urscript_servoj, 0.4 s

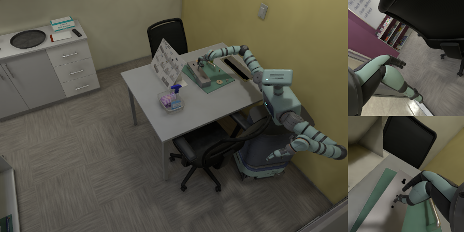R joints 60 107 -40 93 93 -92 129, 558 -597 129, 25 1 -97, 14 -99 3, 6, tips 12 26 105, 13 53 106, 5 36 56. L joints -49 65 94 133 127 -88 39, 326 456 175, 0 0 -100, -100 0 0, 81, tips 13 10 103, 18 -89 104, 3 -89 105. Torso joints 83. Base. Camera 1088 1104 1440, -12 -65 -75, -99 16 2
servoj([1.0454, 1.8654, -0.6942, 1.6264, 1.6218, -1.6025, 2.2527]) # right
rq_move(235) # right
set_thumb([0.012, 0.026, 0.105]) # right
set_index([0.013, 0.053, 0.106]) # right
set_middle([0.005, 0.036, 0.056]) # right
servoj([-0.8632, 1.1314, 1.6382, 2.3278, 2.2173, -1.5282, 0.6776]) # left
rq_move(0) # left
set_thumb([0.013, 0.010, 0.103]) # left
set_index([0.018, -0.089, 0.104]) # left
set_middle([0.003, -0.089, 0.105]) # left
set_torso([0.083])
set_base([0.000, 0.000, 0.0000])

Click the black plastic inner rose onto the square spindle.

servoj([1.0504, 1.8664, -0.6902, 1.6233, 1.6278, -1.6124, 2.2502]) # right
rq_move(225) # right
set_thumb([0.012, 0.024, 0.105]) # right
set_index([0.013, 0.054, 0.106]) # right
set_middle([0.005, 0.037, 0.061]) # right
set_base([0.000, 0.000, 0.0001])
